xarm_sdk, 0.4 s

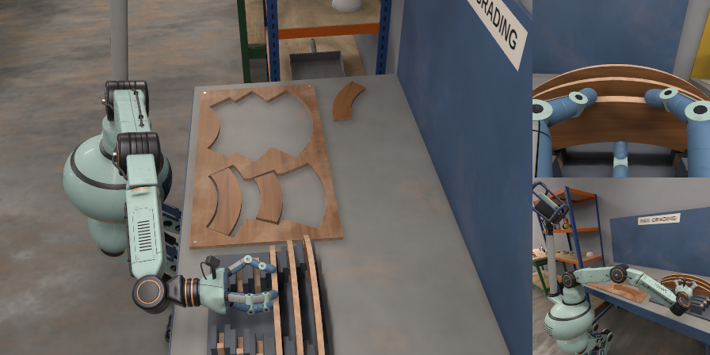R 347 -678 118, 100 -1 0, -1 -88 -47, 68, tips 0 -38 146, 31 19 146, -44 24 146. Base. Camera 353 -1494 1115, 0 76 -65, 100 -4 -5
arm.set_servo_cartesian([347.0, -677.5, 117.8, -90.1, -61.9, -90.3])
arm.set_gripper_position(406)
arm.move_thumb(0.0, -38.4, 145.8)
arm.move_index(31.5, 19.4, 146.2)
arm.move_middle(-44.0, 24.5, 146.4)
base.move(0.0, 0.0, 0.0)

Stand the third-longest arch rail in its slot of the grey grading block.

arm.set_servo_cartesian([306.8, -671.0, 149.0, -94.8, -61.3, -85.7])
arm.set_gripper_position(568)
arm.move_thumb(0.0, -54.2, 146.0)
arm.move_index(46.9, 27.0, 146.3)
arm.move_middle(-52.0, 29.1, 146.3)
